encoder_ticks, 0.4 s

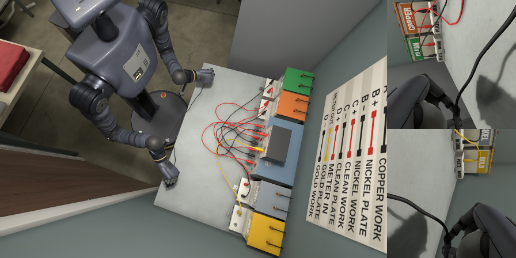R joints -9 13 -2 131 -30 -76 -16, 439 -377 56, 11 -76 -65, 99 8 8, 0, tips 15 36 124, 16 59 125, 7 44 65, -10 41 57, -22 41 52. L joints -8 9 -38 133 -64 -105 -5, 344 246 57, -5 82 -57, -100 -6 0, 1, tips 15 -34 124, 17 -56 126, 7 -45 63, -10 -41 57, -22 -41 52. Torso joints 664. Base. Camera 573 -275 975, -17 20 -97, 88 48 -5
1951,2196,2025,3537,1704,1184,1869,0,15,36,124,16,59,125,7,44,65,-10,41,57,-22,41,52,1955,2154,1614,3565,1317,856,1990,1,15,-34,124,17,-56,126,7,-45,63,-10,-41,57,-22,-41,52,664,0,0,2048

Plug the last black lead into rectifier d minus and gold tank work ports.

2083,2190,2041,3494,1733,1100,1972,0,17,50,120,18,47,120,7,45,63,-10,41,57,-21,41,51,2059,2109,1579,3545,1380,885,1880,0,18,-47,120,18,-42,121,7,-45,62,-10,-42,56,-21,-42,51,663,0,0,2048
